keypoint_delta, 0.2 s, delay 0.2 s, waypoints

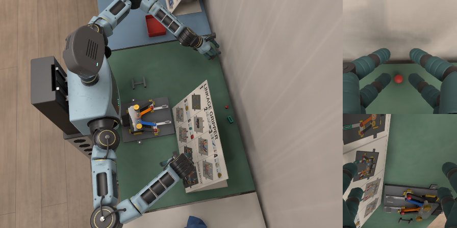R 2 1225 260, -9 97 25, -94 0 -34, 103, tips 19 -60 131, 19 59 131, -19 60 131, -19 -60 131. L 206 1299 863, 69 71 11, 15 0 -99, 22, tips 19 19 131, 19 -19 131, -19 -20 131, -19 20 131. Base. Camera 1371, -1 93 37, 100 2 0

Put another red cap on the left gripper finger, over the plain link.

R499500500505499502497500499t500500500i500501500m500501500r500500500 L502501499501498509501498500i500501500m500501500r500500500 B500500500
